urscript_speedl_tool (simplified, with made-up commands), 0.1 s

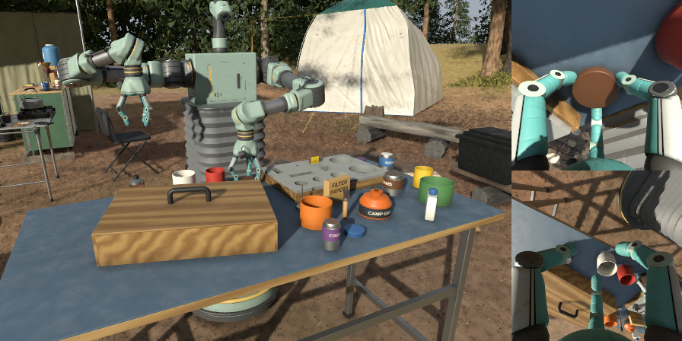R -404 223 1230, 0 100 0, 93 0 37, 60, tips 0 -38 146, 33 19 147, -33 19 147. L -41 447 1251, 0 100 0, -93 0 -37, 59, tips 0 36 146, 33 -19 146, -32 -19 146. Base. Camera 462, -1 32 95, 100 2 0

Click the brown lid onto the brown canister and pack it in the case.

right: speedl(in_tool([0.000, 0.000, 0.000, 0.00, 0.00, 0.00]), a=5)
right: rq_move(148)
right: set_thumb([0.000, 0.000, 0.000])
right: set_index([0.000, 0.000, 0.000])
right: set_middle([0.000, 0.000, 0.000])
left: speedl(in_tool([0.000, 0.000, -0.038, 0.00, 0.00, 0.00]), a=5)
left: rq_move(178)
left: set_thumb([0.000, 0.000, 0.000])
left: set_index([0.000, 0.000, 0.000])
left: set_middle([0.000, 0.000, 0.000])
set_base([0.000, 0.000, 0.00])
